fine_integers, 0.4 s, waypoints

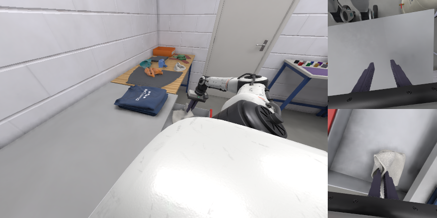R 238 -728 782, 24 11 -97, 86 43 26, 9. L 399 286 969, 0 0 -100, -14 99 0, 50. Base. Head -62 40. Camera 110 -75 1337, 36 -68 -64, -88 -47 0
23791,-72843,78222,15685,25322,3300,904,39919,28558,96917,2203,-31324,-13,4974,0,0,0,-10830,6998

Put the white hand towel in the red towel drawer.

19399,-73318,74617,17464,23989,3132,554,39915,28563,96920,2203,-31326,-17,4974,-3,9,4,-10827,6998
